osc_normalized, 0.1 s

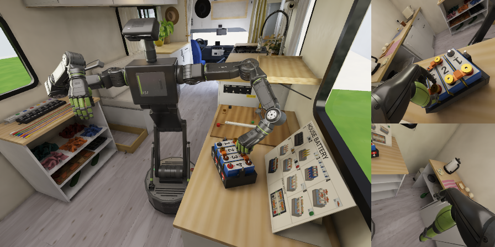R 380 -210 382, 0 -1 -100, 92 39 0, 96, tips 15 -12 123, 21 106 124, 4 106 125, -13 107 122, -28 104 102. L 388 486 133, -1 0 -100, -22 98 0, 15, tips 11 -27 124, 19 -68 126, 6 -45 69, -10 -41 62, -22 -40 56. Base. Camera 1005 282 726, -82 -10 -56, -7 100 -7

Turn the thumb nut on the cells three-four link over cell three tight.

[0.000, 0.000, 0.000, 0.000, 0.000, 0.000, -1.00, 0.000, 0.000, 0.000, 0.000, 0.000, 0.000, 0.000, 0.000, 0.000, 0.000, 0.000, 0.000, 0.000, 0.000, 0.000, 0.000, 0.000, 0.000, 0.000, 0.000, 0.000, 0.82, -0.003, -0.037, -0.006, -0.002, 0.033, -0.006, 0.000, 0.000, 0.000, 0.000, 0.000, 0.000, 0.000, 0.000, 0.000, 0.000, 0.000, 0.000]
